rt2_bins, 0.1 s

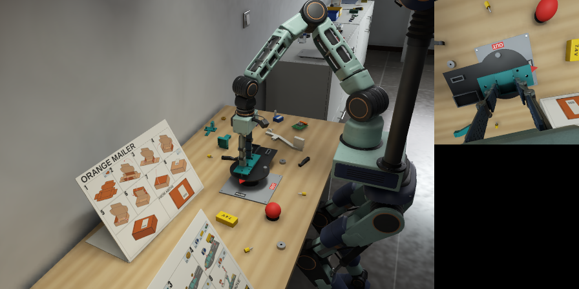R 411 179 111, 0 0 -100, 1 100 0, 45. Base. Camera -34 1288 865, 39 -77 -50, -90 -43 -4

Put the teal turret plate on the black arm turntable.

0 128 128 128 128 128 128 189 128 128 128
